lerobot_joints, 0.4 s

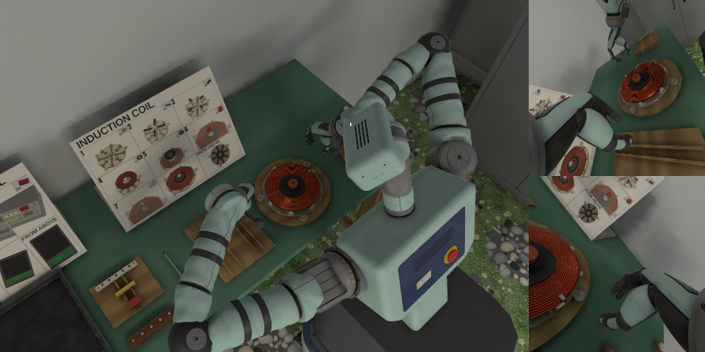R joints 131 67 -93 140 -141 91 -105, 473 -91 830, 0 1 -100, 99 10 0, 36, tips 13 15 105, 20 64 105, 6 64 106. L joints 38 103 6 136 130 -68 21, 428 213 878, -1 0 -100, -57 82 0, 15, tips 13 -20 105, 12 -59 105, 6 -37 62. Torso joints 68. Base. Camera -51 561 1960, 41 -35 -84, -65 -76 0
{"right_j1.pos": 130.5, "right_j2.pos": 66.8, "right_j3.pos": -92.8, "right_j4.pos": 140.1, "right_j5.pos": -140.8, "right_j6.pos": 91.0, "right_j7.pos": -105.1, "right_grip.pos": 45, "right_thumb_x.pos": 12.7, "right_thumb_y.pos": 15.1, "right_thumb_z.pos": 104.6, "right_index_x.pos": 20.1, "right_index_y.pos": 64.0, "right_index_z.pos": 105.3, "right_middle_x.pos": 5.5, "right_middle_y.pos": 63.6, "right_middle_z.pos": 105.7, "left_j1.pos": 37.9, "left_j2.pos": 103.3, "left_j3.pos": 6.4, "left_j4.pos": 136.4, "left_j5.pos": 130.4, "left_j6.pos": -67.7, "left_j7.pos": 20.7, "left_grip.pos": 19, "left_thumb_x.pos": 12.8, "left_thumb_y.pos": -20.1, "left_thumb_z.pos": 104.5, "left_index_x.pos": 12.3, "left_index_y.pos": -59.1, "left_index_z.pos": 105.1, "left_middle_x.pos": 5.6, "left_middle_y.pos": -36.6, "left_middle_z.pos": 62.2, "t1.pos": 68.5, "forward.pos": 0.0, "left.pos": 0.0, "turn_left.pos": 0.0}

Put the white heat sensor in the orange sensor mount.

{"right_j1.pos": 126.2, "right_j2.pos": 87.6, "right_j3.pos": -95.2, "right_j4.pos": 139.9, "right_j5.pos": -138.4, "right_j6.pos": 81.2, "right_j7.pos": -118.2, "right_grip.pos": 45, "right_thumb_x.pos": 12.9, "right_thumb_y.pos": 15.2, "right_thumb_z.pos": 104.7, "right_index_x.pos": 20.1, "right_index_y.pos": 64.0, "right_index_z.pos": 105.3, "right_middle_x.pos": 5.5, "right_middle_y.pos": 63.6, "right_middle_z.pos": 105.6, "left_j1.pos": 37.9, "left_j2.pos": 103.4, "left_j3.pos": 6.4, "left_j4.pos": 136.4, "left_j5.pos": 130.4, "left_j6.pos": -67.8, "left_j7.pos": 20.7, "left_grip.pos": 19, "left_thumb_x.pos": 12.9, "left_thumb_y.pos": -20.1, "left_thumb_z.pos": 104.6, "left_index_x.pos": 12.3, "left_index_y.pos": -59.5, "left_index_z.pos": 105.5, "left_middle_x.pos": 5.6, "left_middle_y.pos": -36.6, "left_middle_z.pos": 61.7, "t1.pos": 68.5, "forward.pos": 0.0, "left.pos": 0.2, "turn_left.pos": 0.0}
